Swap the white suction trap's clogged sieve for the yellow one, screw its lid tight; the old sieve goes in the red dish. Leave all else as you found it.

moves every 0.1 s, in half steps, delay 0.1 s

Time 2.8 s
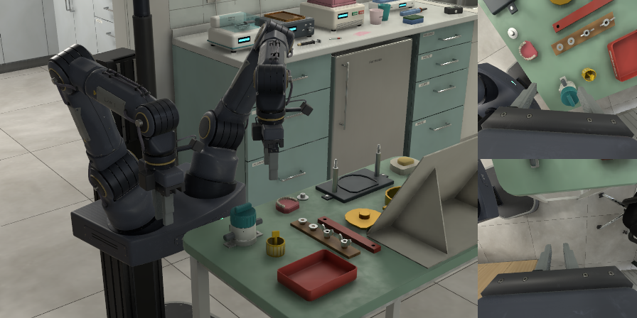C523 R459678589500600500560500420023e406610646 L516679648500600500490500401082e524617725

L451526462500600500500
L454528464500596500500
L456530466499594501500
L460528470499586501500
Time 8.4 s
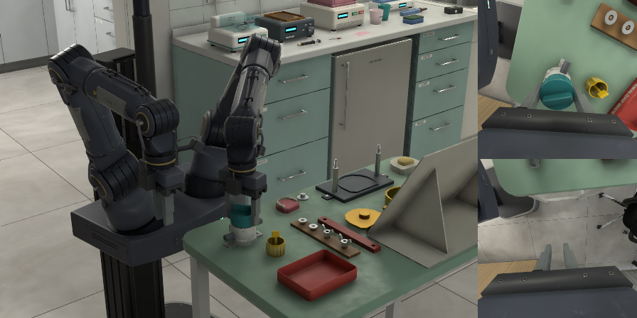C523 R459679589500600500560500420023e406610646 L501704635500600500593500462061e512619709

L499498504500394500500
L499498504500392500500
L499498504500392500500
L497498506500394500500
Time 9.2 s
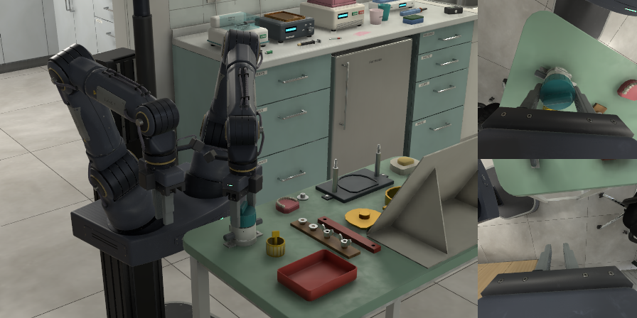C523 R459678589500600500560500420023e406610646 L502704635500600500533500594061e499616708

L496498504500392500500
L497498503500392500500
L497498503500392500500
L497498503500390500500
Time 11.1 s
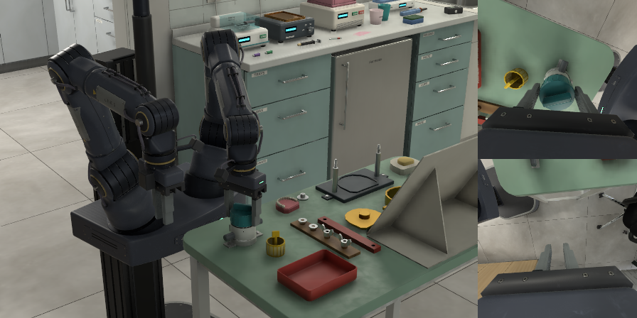C523 R459678589500600500560500420023e406610646 L501704636500600500433500574069e490615708

L500498503500608500500
L500498503500608500500
L500498503500610500500
L500500503500606500500
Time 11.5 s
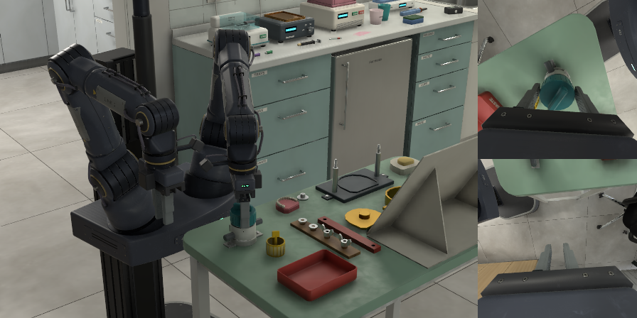C523 R459678589500600500560500420023e406610646 L501704636500600499508500600069e498615709

L500500503500606500500
L500498503500610500500
L500498503500610500500
L499498501500606500500
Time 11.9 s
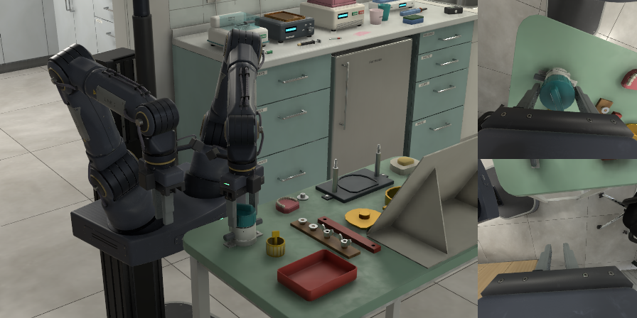C523 R459678589500600500560500420023e406610646 L501704636500600500572500570069e503616709

L499498501500608500500
L500498503500610500500
L500500503500606500500
L499500504500608500500
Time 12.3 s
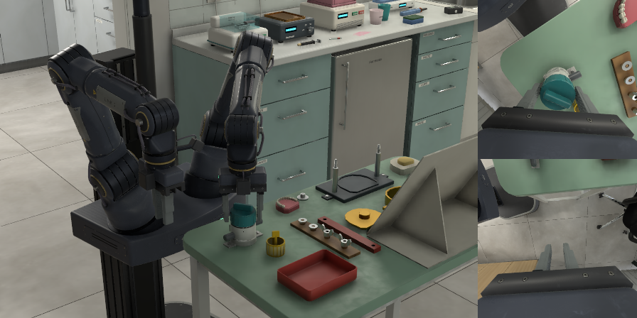C523 R459678589500600500560500420023e406610646 L501704636500600500599500486069e511619709

L499498504500608500500
L500498503500606500500
L499500501499608499500
L499500501499610499500
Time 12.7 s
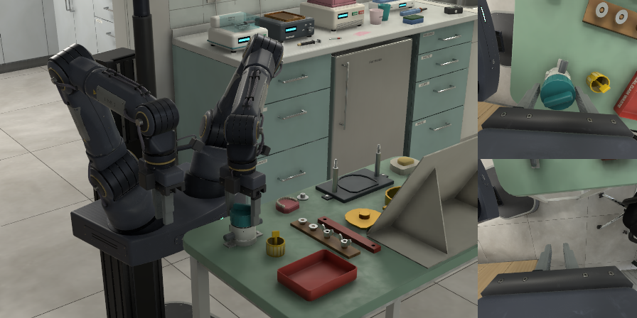C523 R459678589500600500560500420023e406610646 L501704636500600500566500425069e516621709

L500498503500608500500
L500498503500608500500
L500500503500606500500
L500500503500606500500
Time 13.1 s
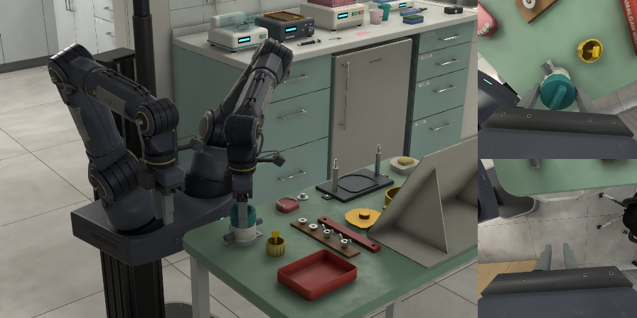C523 R459678589500600500560500420023e406610646 L501704636500600500479500402069e524625708

L500498503500608500500
L500498503500608500500
L500498503499598499500
L500498503499562499500
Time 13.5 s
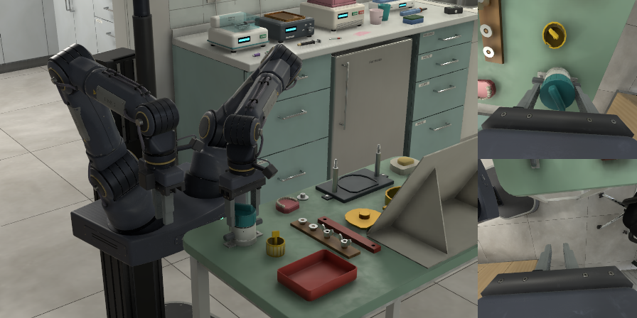C523 R459678589500600500560500420023e406610646 L501704636500600500415500447069e529629708

hold
hold
L499500501500498500479
hold
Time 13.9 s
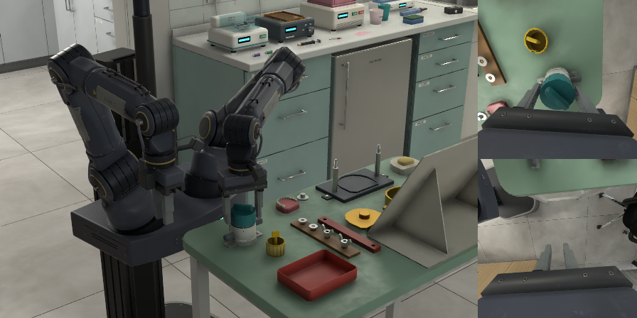C523 R459678589500600500560500420023e406610646 L501704636501600500407500464069e529629707

hold
hold
hold
hold
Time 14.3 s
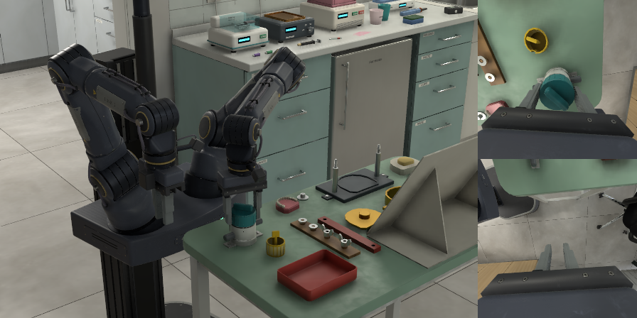C523 R459678589500600500560500420023e406610646 L501704636501600500407501463061e529629707

hold
hold
L499498501499456501500
L499498501499410501500
L499498501499394501500
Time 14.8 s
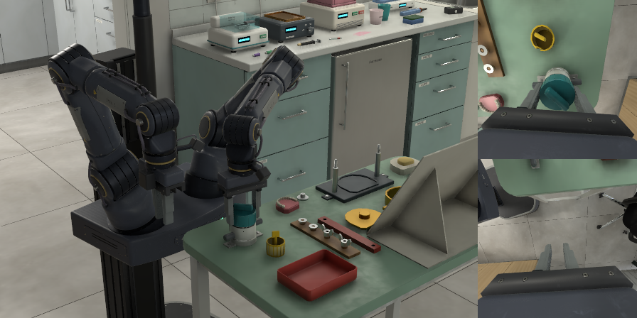C523 R459678589500600500560500420023e406610646 L501704636501600500424501435061e527628708

L500498503499394501500
L500498503499394501500
L500498503499392501500
L500498503499390501500
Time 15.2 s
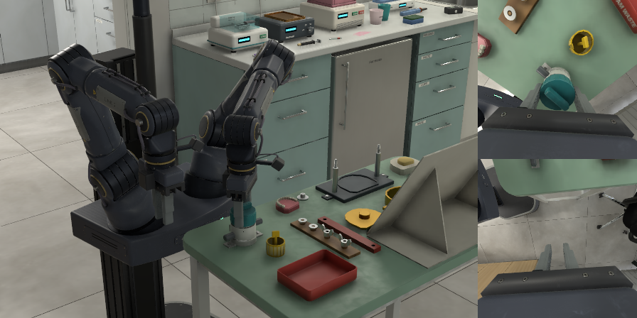C523 R459678589500600500560500420023e406610646 L501704636500600501496501400061e521624708

L500498503497394500500
L500498503497392500500
L500498503497392500500
L499498504499392499500
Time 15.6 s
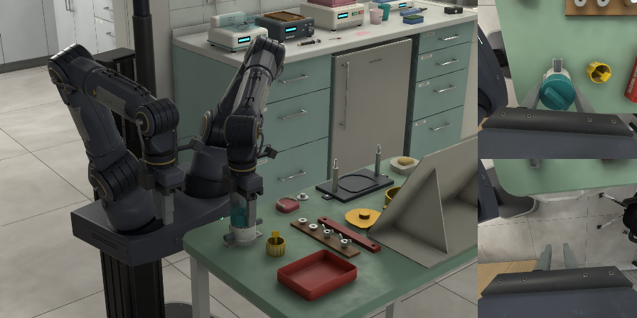C523 R459678589500600500560500420023e406610646 L501704635500600500569500427061e515620709

L499498504499390499500
L499498504499392499500
L499498504499394499500
L499498504499390499500
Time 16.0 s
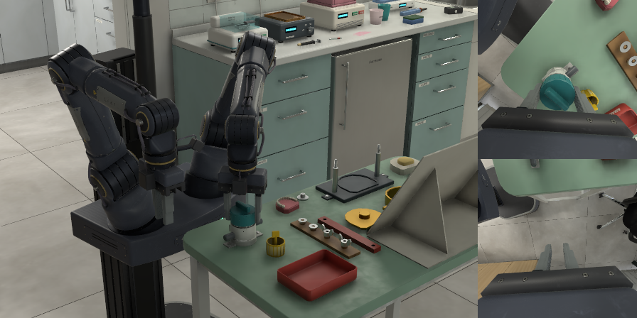C523 R459678589500600500560500420023e406610646 L501704635500600500600500501061e509618709

L499498504500390500500
L499498504500392500500
L499498504500392500500
L499498504500392500500
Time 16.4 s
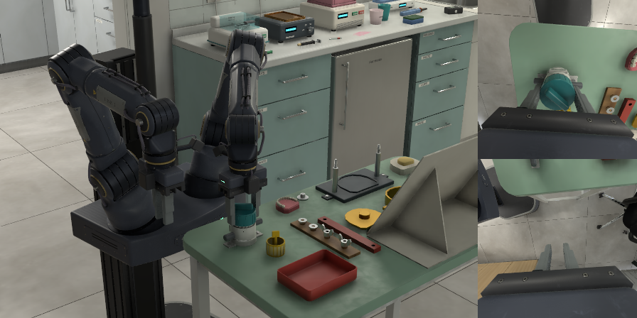C523 R459678589500600500560500420023e406610646 L502703635500600500574501567061e504616709

L499498504500394500500
L499498504500392500500
L497498503500392500500
L497498503500392500500
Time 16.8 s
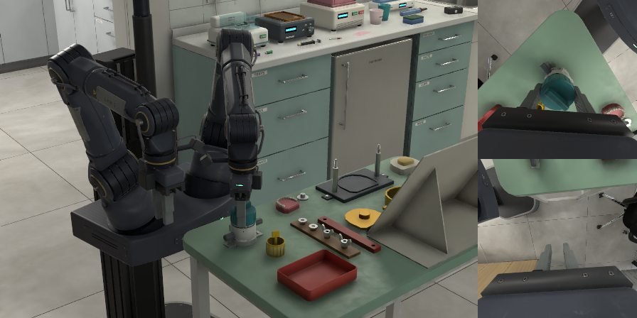C523 R459678589500600500560500420023e406610646 L502703636500600499502501600061e497615709

L497498503500394500500
L497498503500392500500
L497498503500400500500
L497498503500436500500
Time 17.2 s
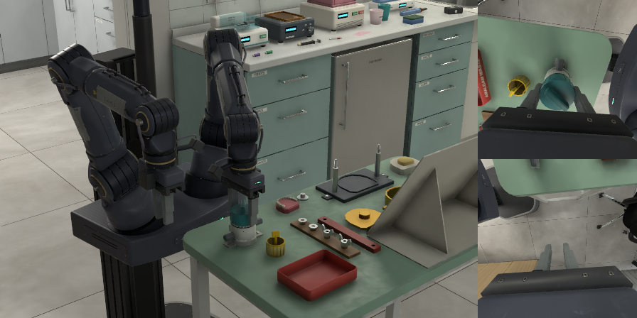C523 R459678589500600500560500420023e406610646 L502703636500600500424501564061e487615707

L497498503500478500500
hold
hold
L497498503500502500510
L497498503500502500508
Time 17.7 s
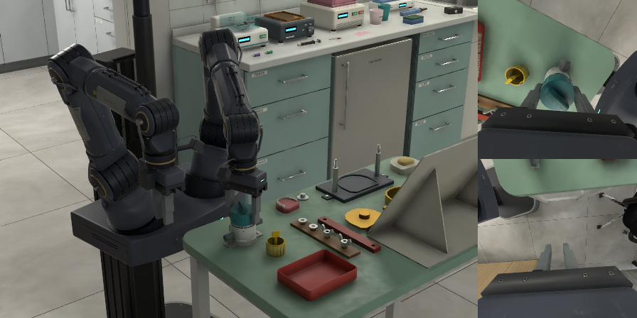C523 R459678589500600500560500420023e406610646 L502703636500600500417501556061e486615707

hold
hold
L501498501500508500500
L501500501500546500500
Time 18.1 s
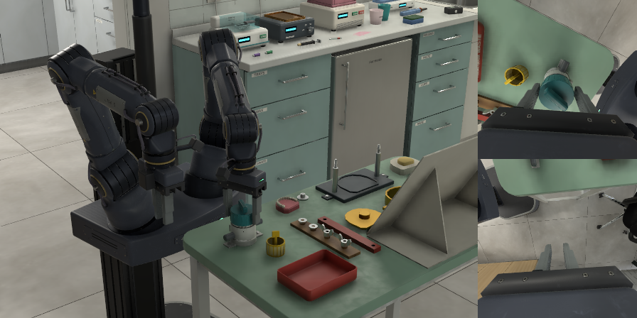C523 R459678589500600500560500420023e406610646 L501703636500600500418501557069e486615707

L500500503500586500500
L502498504500604500500
L500498503500608500500
L499498501500608500500
